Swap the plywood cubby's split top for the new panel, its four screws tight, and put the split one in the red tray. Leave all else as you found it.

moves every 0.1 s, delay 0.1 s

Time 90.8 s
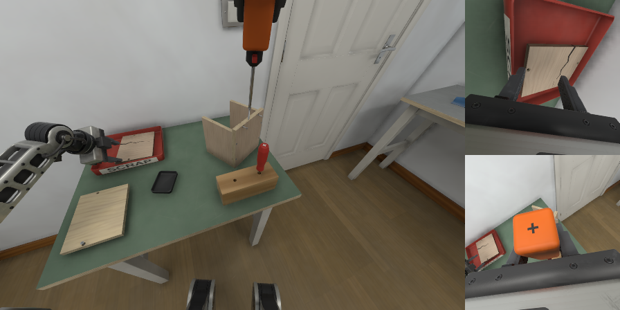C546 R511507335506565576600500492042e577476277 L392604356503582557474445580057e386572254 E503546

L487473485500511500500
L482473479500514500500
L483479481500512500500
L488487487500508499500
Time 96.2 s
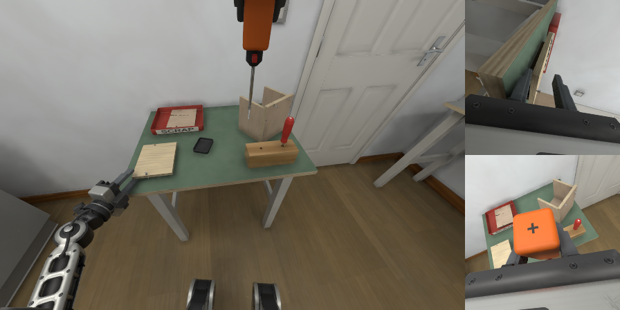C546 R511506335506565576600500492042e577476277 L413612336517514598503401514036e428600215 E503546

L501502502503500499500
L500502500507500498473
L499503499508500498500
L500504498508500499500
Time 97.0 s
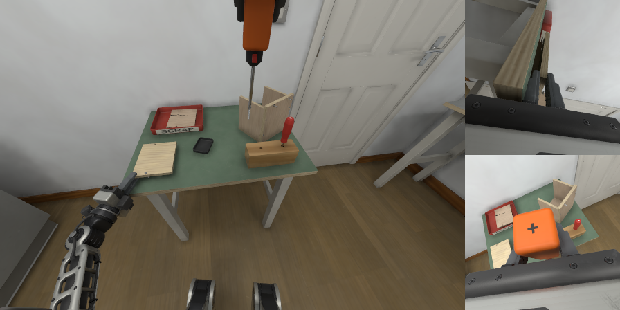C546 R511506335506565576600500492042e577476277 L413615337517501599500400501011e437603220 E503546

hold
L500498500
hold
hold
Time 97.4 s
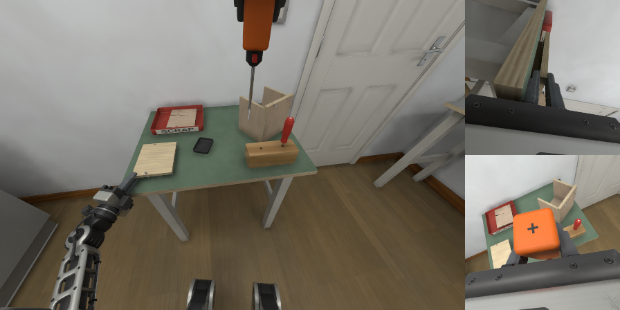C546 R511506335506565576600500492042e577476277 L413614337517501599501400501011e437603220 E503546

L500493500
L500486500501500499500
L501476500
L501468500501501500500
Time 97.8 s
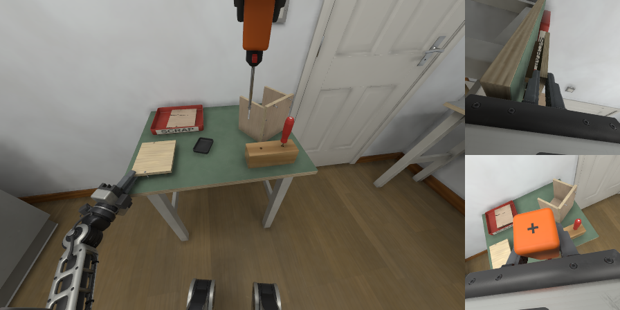C546 R511506335506565576600500492042e577476277 L413611337517501599500400501011e436603219 E503546

L501461501501502500500
L504456502501504499500
L510453507501509499500
L518454512501515499500
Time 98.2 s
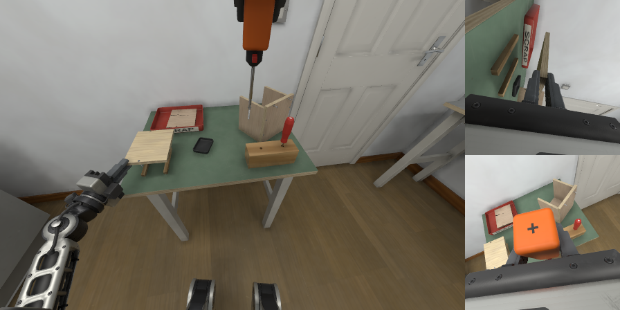C546 R511507335506565576600500492042e578476277 L414595338520501598500400501011e424599215 E503546

L523457516501517500500
L524463517501516500500
L519473514501512499500
L512483509501507499500
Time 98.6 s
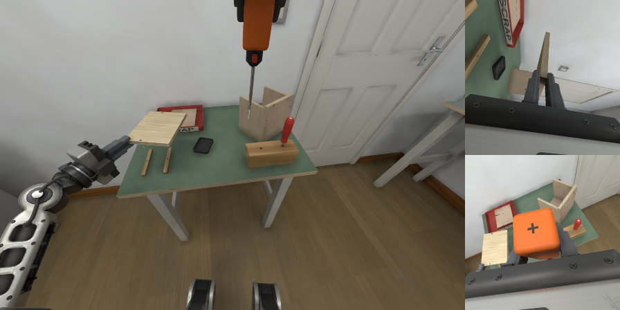C546 R511506335506565576600500492042e578476277 L423577344543501590501400501011e407594225 E503546

L506491504501503500500
L501497501501501500500
hold
hold
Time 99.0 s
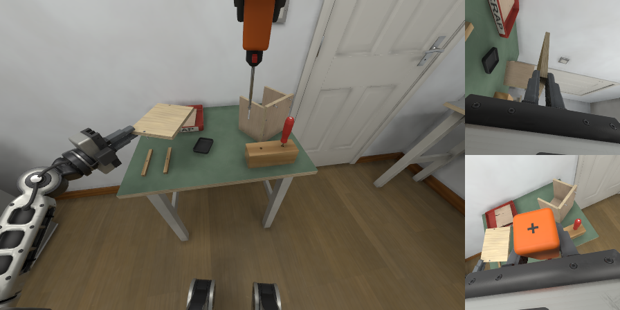C546 R511506335506565576600500492042e578476277 L426572347549501587501400500011e404593230 E503546

B502500499
B509500496
B521500491
L501500501500500499500 B536499484
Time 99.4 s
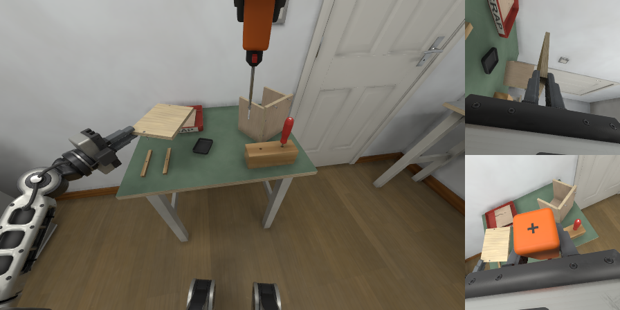C546 R511506335506565576600500492042e578477277 L426572347549500587501400500011e404593230 E503546

B548499479
L501500502 B555499476
B556499475
B553499476
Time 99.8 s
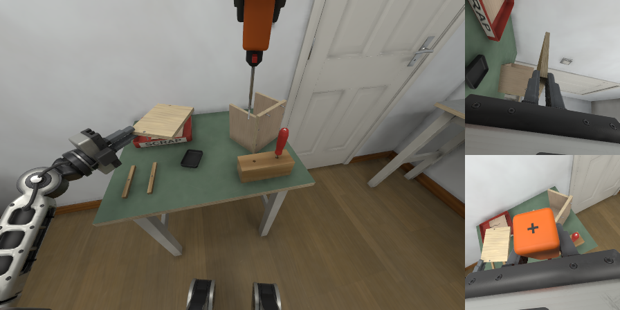C546 R511507335506565576600500492042e578476277 L426572347549501587500400501011e404593230 E503546

R501499499 B546499479
B535499484
B521500490
hold
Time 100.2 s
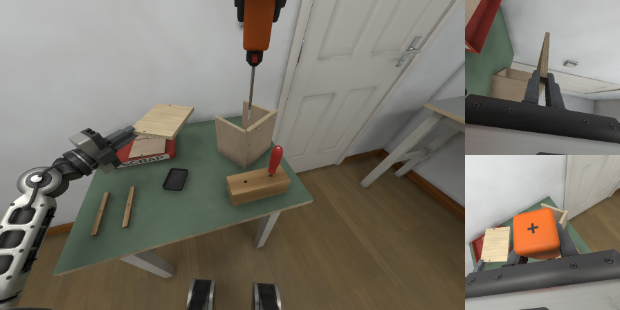C546 R511507335506565575600500492042e578476276 L426573347549501587500400501011e404593229 E503546

hold
R499498497
hold
hold
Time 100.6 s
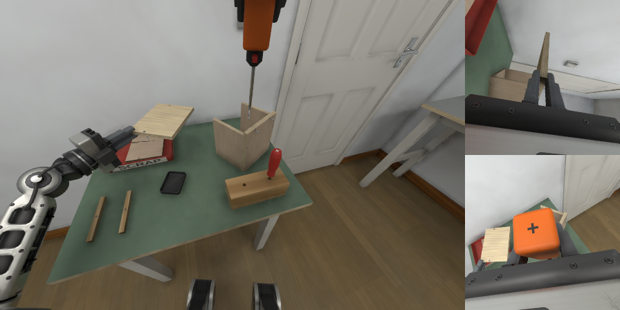C546 R511506335506565576600500492042e578477277 L426572347549501587500400500011e404593230 E503546

L500499499501500499500
hold
L500499500
hold
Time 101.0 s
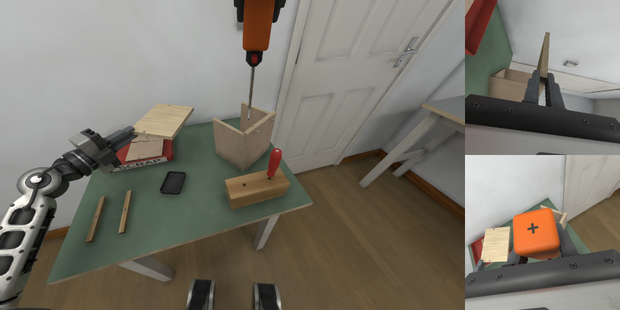C546 R511507335506565576600500492042e577476277 L426572347549500587500400500011e404593230 E503546

hold
hold
L509499504501502499500
L520498509501504499500
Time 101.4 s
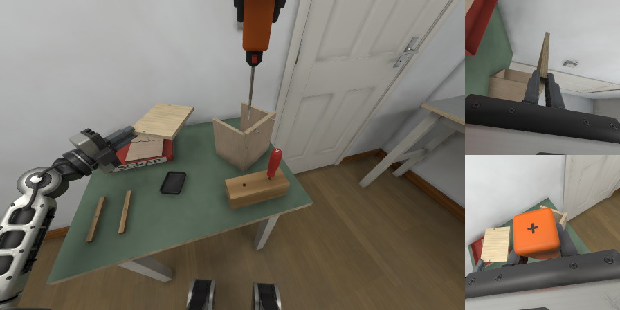C546 R511507335506565576600500492042e577476277 L427572347549500587500400500011e404593230 E503546

L535495516500507500500
L547493522500510500500
L553490525500512499500
L556489526500513499500e513500549
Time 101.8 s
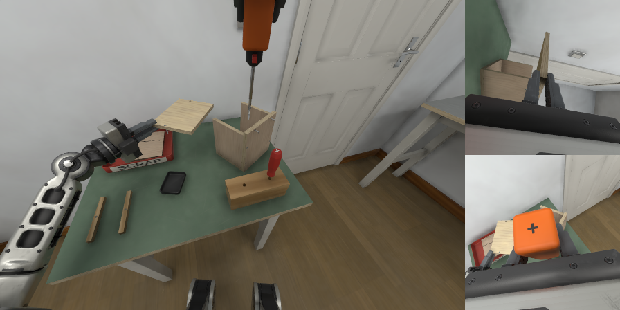C546 R511507335506565576600500492042e577476277 L444570355560500580500400500011e404593240 E503546

L557489527501514499500e519499552
L556489527501515499500e524496552
L554493526500516499500e528493549
L550498523500516499500e530491544
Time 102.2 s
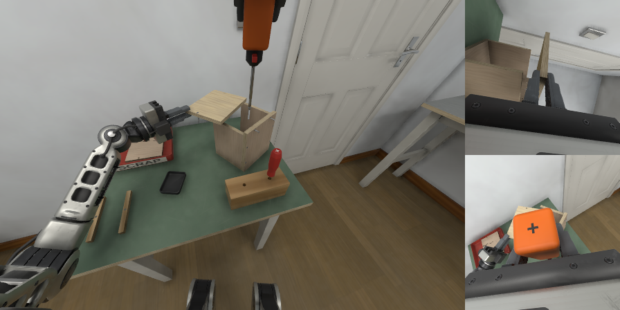C546 R511506335506565576600500492042e577476277 L468566367576500565500400500011e411592263 E503546

L537502516500513499500e525492532
L522504509500508499500e517495519
L510503503501504499500e509498508
Le504500502
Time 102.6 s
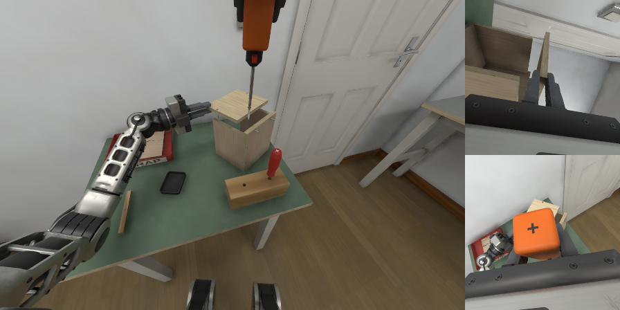C546 R511507335506565576600500492042e577476277 L482567374586500551500400501011e421588277 E503546

hold
hold
hold
L500499500
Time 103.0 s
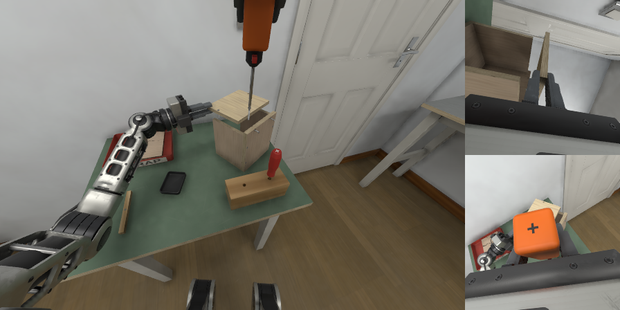C546 R511507335506565576600500492042e577476277 L483568374586500550500400500011e422588278 E503546

L500500500
L500502500
L500506500499500500500
L499509500
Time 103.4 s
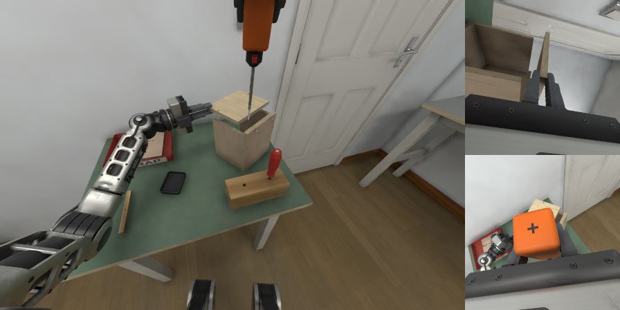C546 R511507335506565576600500492042e577476277 L483568374586500550500400501011e422588278 E503546

L499511499
L500512499
L500510500
L500506500500500499500
